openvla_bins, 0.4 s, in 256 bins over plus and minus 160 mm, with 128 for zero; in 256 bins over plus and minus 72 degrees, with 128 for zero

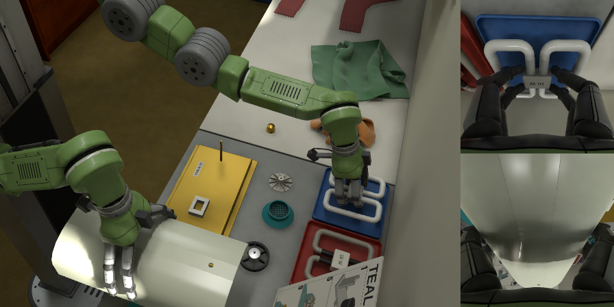R -157 182 824, 18 68 71, 34 -72 60, 126, tips 19 -85 139, 18 84 139, -18 82 141, -18 -83 140. L 297 91 1066, 30 70 65, 35 -72 60, 41, tips 18 28 146, 18 -29 147, -18 -28 146, -18 29 146. Base. Camera 1704, 2 -64 -77

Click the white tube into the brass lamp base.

128 128 128 128 128 128 255 128 128 128 128 128 128 128 128 128 128 128 128 128 122 121 128 128 128 51 128 127 128 128 129 127 128 130 127 128 126 127 128 128 128
